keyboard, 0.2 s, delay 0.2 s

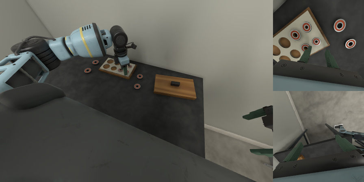R 407 348 49, 0 100 -1, -39 -2 -92, 110. L -80 421 428, 0 100 0, 42 0 -91, 46. Base. Head 23 57. Camera 1257, 0 84 54, 100 0 0

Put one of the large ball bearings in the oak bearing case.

L> d23 r1 s26 z3
